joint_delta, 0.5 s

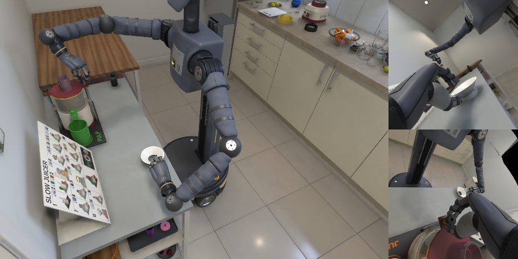R joints 96 26 -89 56 131 -103 -99, 563 -143 1026, -1 4 -100, -71 70 3, 18, tips 15 28 124, 25 60 125, 6 62 125, -10 43 55, -22 42 51. L joints 5 57 -22 67 150 -98 -115, 363 340 803, 0 -81 -59, 0 59 -81, 30, tips 15 -24 124, 23 -69 126, 6 -69 125, -10 -40 66, -21 -39 60. Torso joints 654. Base. Camera 560 1033 1718, -34 -63 -69, -90 44 4

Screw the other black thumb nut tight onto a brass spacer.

R494498500498497503497485t504518494i497487495m500496498r500500500l500500500 L502499499499499500501499t500500499m500500500r500500500l500500501 B500500500
